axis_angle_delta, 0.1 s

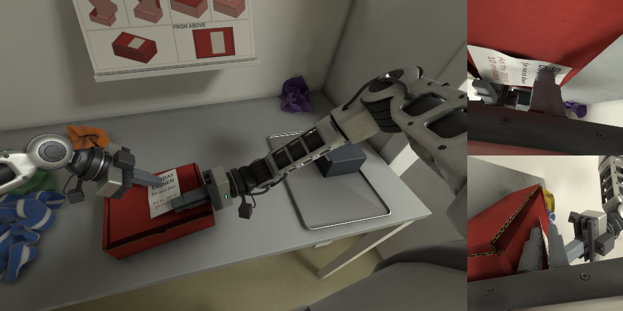R 366 13 935, 0 100 -10, -1 10 100, 10. L 449 57 936, 1 -64 -76, 100 0 1, 0. Base. Head -20 49. Camera 112 -27 1359, 62 -23 -75, -34 -94 0

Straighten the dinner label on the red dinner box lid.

right position: -0.3 -0.1 -0.1; rotation: -0.16 0.97 0.16 0.2; gripper: 1.0
left position: 0.0 0.0 -0.6; rotation: 0.90 0.43 -0.04 0.4
base: 0.0 0.0 0.0
